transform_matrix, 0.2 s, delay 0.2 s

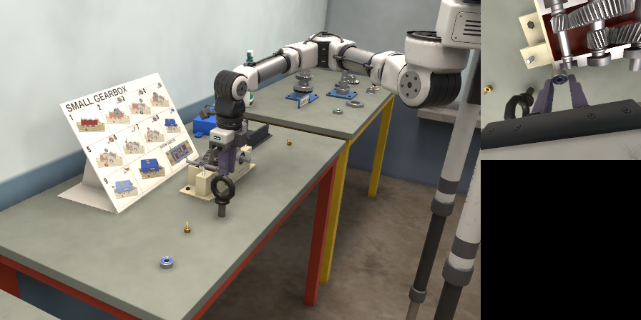R 682 65 79, 1 0 -100, -19 -98 0, 27. Base. Camera 360 1086 569, 25 -88 -40, -96 -29 5
matrix: 0.982 -0.188 0.007 0.682 -0.188 -0.982 -0.004 0.065 0.007 0.002 -1.000 0.079; gripper: 0.027
base: 0.000 0.000 0.000

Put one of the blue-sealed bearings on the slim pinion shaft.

matrix: 0.982 -0.189 0.005 0.686 -0.189 -0.982 -0.004 0.065 0.006 0.002 -1.000 0.064; gripper: 0.025
